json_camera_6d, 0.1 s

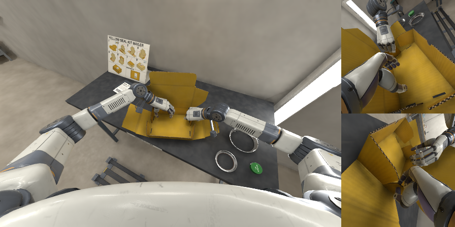R 127 33 722, 2 16 99, -100 -7 3, 0, tips 17 36 105, 20 51 106, 7 46 63, -10 43 56, -22 42 51. L -38 15 687, 8 59 81, -100 0 9, 65, tips 15 -5 125, 21 -85 126, 4 -86 125, -12 -86 122, -27 -84 109. Base. Head 0 54. Camera 647, 0 -59 -80
{"right": {"position": [0.127, 0.033, 0.722], "rotation": [-0.070, 0.986, -0.154, -0.997, -0.067, 0.030], "gripper": 0.000, "thumb": [0.017, 0.036, 0.105], "index": [0.020, 0.051, 0.106], "middle": [0.007, 0.046, 0.063], "ring": [-0.010, 0.043, 0.056], "little": [-0.022, 0.042, 0.051]}, "left": {"position": [-0.038, 0.015, 0.687], "rotation": [-0.053, 0.809, -0.586, -0.996, 0.002, 0.092], "gripper": 0.065, "thumb": [0.015, -0.005, 0.125], "index": [0.021, -0.085, 0.126], "middle": [0.004, -0.086, 0.125], "ring": [-0.012, -0.086, 0.122], "little": [-0.027, -0.084, 0.109]}, "base": [0.000, 0.000, 0.000], "head": [0.002, 0.938]}

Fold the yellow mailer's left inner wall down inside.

{"right": {"position": [0.128, 0.040, 0.732], "rotation": [-0.067, 0.984, -0.167, -0.997, -0.062, 0.035], "gripper": 0.000, "thumb": [0.020, 0.056, 0.093], "index": [0.023, 0.034, 0.094], "middle": [0.007, 0.045, 0.064], "ring": [-0.010, 0.044, 0.055], "little": [-0.021, 0.042, 0.051]}, "left": {"position": [-0.058, -0.008, 0.651], "rotation": [-0.079, 0.803, -0.590, -0.992, -0.003, 0.129], "gripper": 0.055, "thumb": [0.015, -0.013, 0.124], "index": [0.021, -0.081, 0.126], "middle": [0.004, -0.081, 0.125], "ring": [-0.013, -0.081, 0.122], "little": [-0.027, -0.080, 0.109]}, "base": [0.000, 0.000, 0.000], "head": [0.003, 0.937]}
